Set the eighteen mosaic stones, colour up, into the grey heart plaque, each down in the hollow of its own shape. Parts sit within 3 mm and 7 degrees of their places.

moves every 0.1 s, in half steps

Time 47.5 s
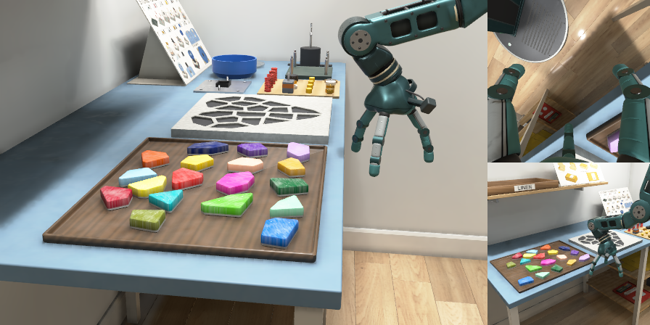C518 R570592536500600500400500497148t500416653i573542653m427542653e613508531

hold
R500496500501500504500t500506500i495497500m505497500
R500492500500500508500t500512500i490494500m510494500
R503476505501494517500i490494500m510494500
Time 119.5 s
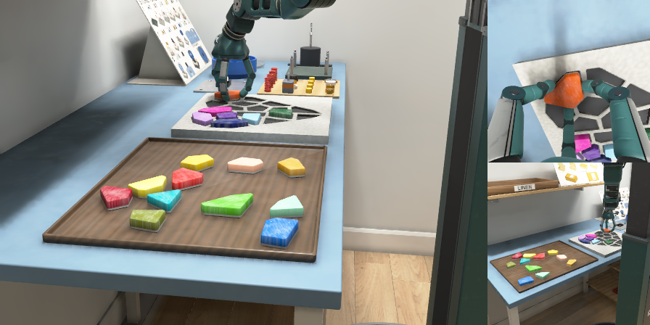C518 R496587661500600500564500423049t500466652i527516653m471517652e540515592

R500502500i493498498m508498498
Ri493498498m508498498
Ri494499498m508498498
Ri493499498m508498498
Rt500504499i495499499m506498499
Rt500501500i498500500m502499500
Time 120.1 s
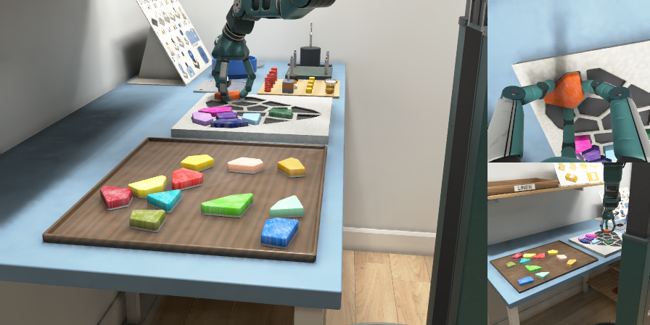C518 R496588661500600500564500423049t500466652i527516652m471517652e539515592

R500500500500498500500t500499500i501500500m499500500
Rt500499500i501501500m499501500
R500500500t500498500i502501500m498501500
R500498500t500497500i503501500m498501500
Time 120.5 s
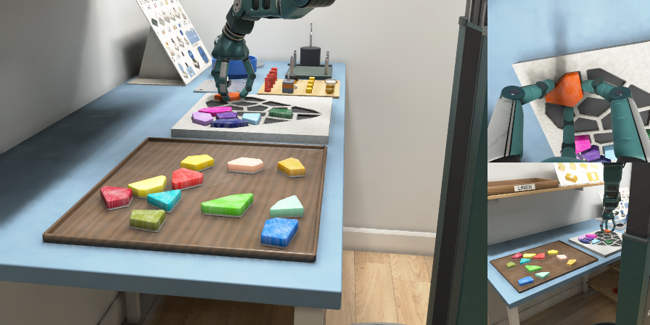C518 R496588661500600500564500424052t500465652i528516652m470517653e539515592

R501494498t500495500i506504500m496503500
R499486496
R497478489500498500500
R490472465500492500500
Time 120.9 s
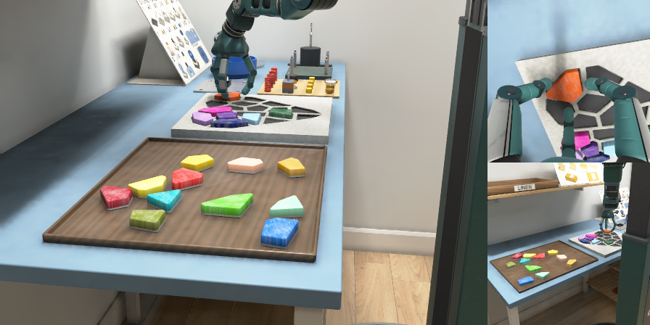C518 R495585660499600500565500424062t500460653i534520652m466520653e540516591

R483468438500488500500
R475470405500480500500
R469474380500474500500
R465484366499470498500
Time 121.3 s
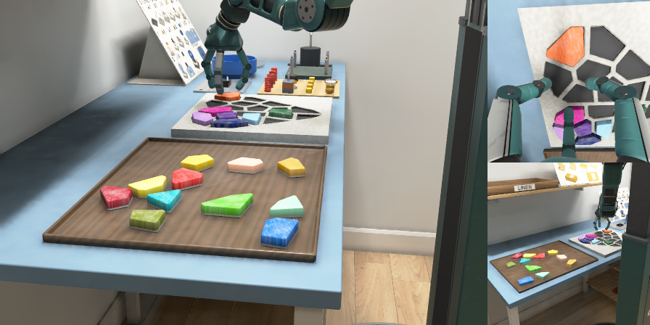C518 R490578642499600501575501434063t500460653i534520652m466520653e543527576

R464492364499468498500
R465496362498466499500
R466498362498464499500
R469498361498460499500
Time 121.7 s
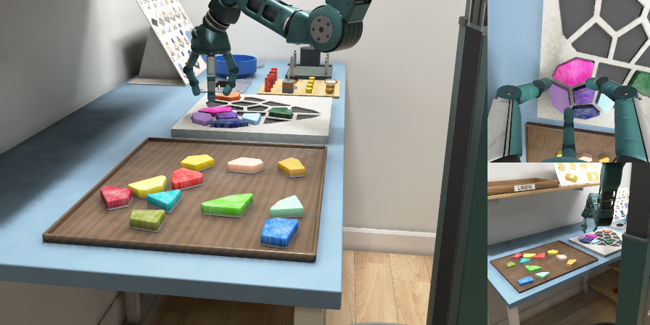C518 R484577616500600501587501451063t500460653i534520652m465520653e547534560

R469498361498460499500
R470498359498458499500
R471500360498456499500
R473502360498456499500
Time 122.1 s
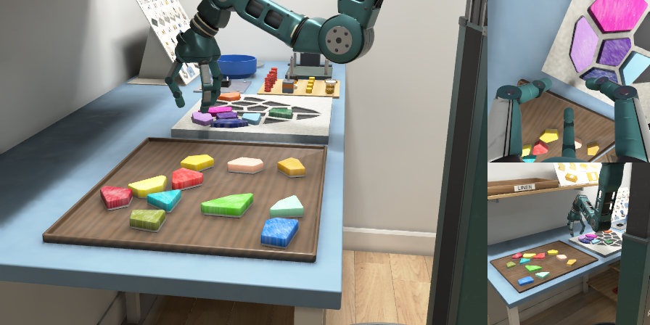C518 R477576582500600502599500484063t500460653i534520652m465520653e551537550

R476502359496454499500
R478502358498454501500
R480502358498454501500
R483504357498452499500
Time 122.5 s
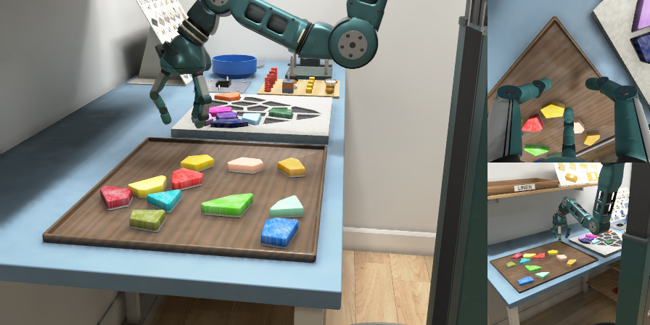C518 R472576552500600501598500518063t500460653i534520652m465520653e552538543

R483504357498452499500
R487504356498452499500
R489506357498454499500
R489506357498454499500
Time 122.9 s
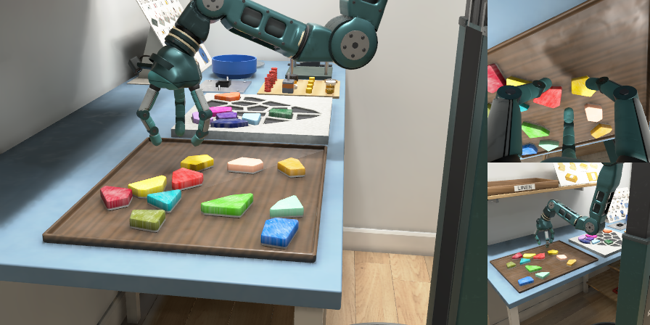C518 R470577521500600501586499551063t500460653i534520652m465520653e548537537

R491508357498456501500
R492514362498458501500
R494520375498464499500
R495518407498474499500
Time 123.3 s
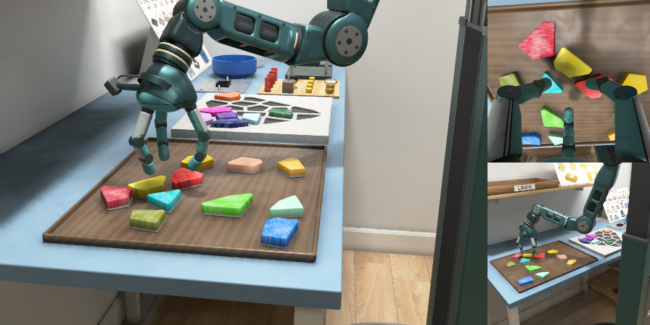C518 R468580493500600501567499574063t500460653i534520652m465520653e541534528

R496514438498484501500
R497508470498492501500
hold
hold
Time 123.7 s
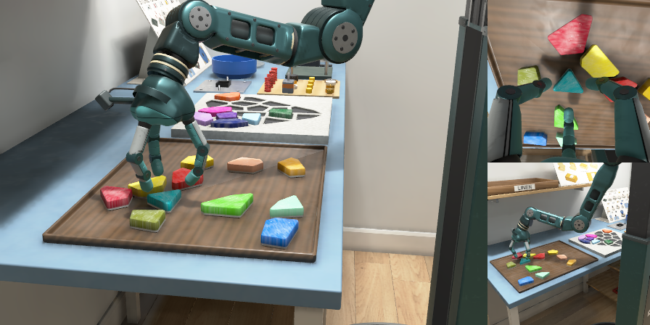C518 R468582484500600501561500579063t500460653i534520652m465520653e538532525

R500500500498500499500
hold
hold
hold
